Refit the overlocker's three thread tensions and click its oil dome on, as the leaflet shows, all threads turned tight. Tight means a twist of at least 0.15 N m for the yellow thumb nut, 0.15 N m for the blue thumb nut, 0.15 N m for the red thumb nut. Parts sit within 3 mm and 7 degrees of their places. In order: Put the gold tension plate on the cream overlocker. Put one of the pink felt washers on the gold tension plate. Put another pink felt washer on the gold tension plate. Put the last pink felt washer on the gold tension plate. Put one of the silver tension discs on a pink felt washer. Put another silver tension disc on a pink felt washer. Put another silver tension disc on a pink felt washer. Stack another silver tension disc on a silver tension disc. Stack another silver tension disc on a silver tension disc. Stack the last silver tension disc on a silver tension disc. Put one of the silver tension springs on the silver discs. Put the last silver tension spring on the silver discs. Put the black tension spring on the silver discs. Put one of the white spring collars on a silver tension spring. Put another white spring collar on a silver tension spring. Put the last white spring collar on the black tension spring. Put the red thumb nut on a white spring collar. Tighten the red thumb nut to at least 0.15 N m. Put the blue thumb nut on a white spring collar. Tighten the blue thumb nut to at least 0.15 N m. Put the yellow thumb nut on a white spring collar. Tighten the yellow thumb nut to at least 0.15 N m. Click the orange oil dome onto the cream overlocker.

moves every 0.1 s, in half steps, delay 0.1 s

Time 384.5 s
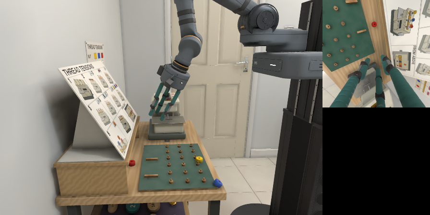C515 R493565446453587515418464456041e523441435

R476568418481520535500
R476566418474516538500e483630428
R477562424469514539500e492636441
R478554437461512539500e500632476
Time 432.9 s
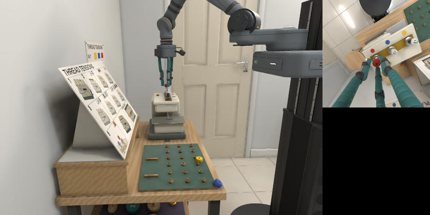C515 R506542525501600500544500410032e541426501

R502500501500388500500
R500500500500388500500
R500500500500390500500
R500500500500390500500
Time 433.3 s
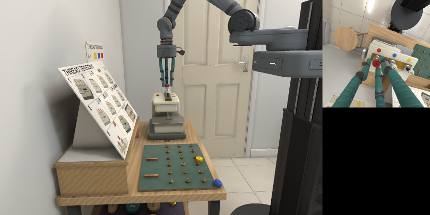C515 R506542525500600500596500473032e541425503

R500500500500404500485
R500500500500482500500
R500500500500564500500
R500500500500606500500
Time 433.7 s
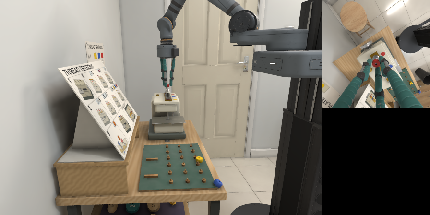C515 R506542524500600500600500509026e542425503

R502500501500612500500
R502500501500612500500
R502500501499612502490
R502500501499612502500
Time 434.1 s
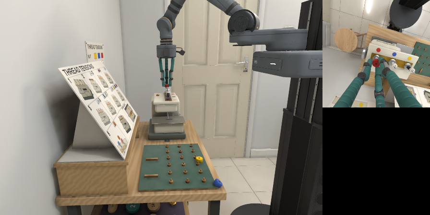C515 R506542524500600500574500433024e541425501

R502500501499612502500
R502500501500612500500
R502498501500610500500
R502498501499610502500
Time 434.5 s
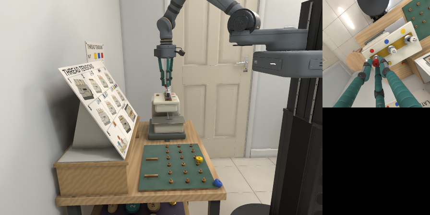C515 R506542524500600500500500400024e540426499

R502498501499612502500
R502498501499612502500
R502498501500612500500
R502498501500610500500
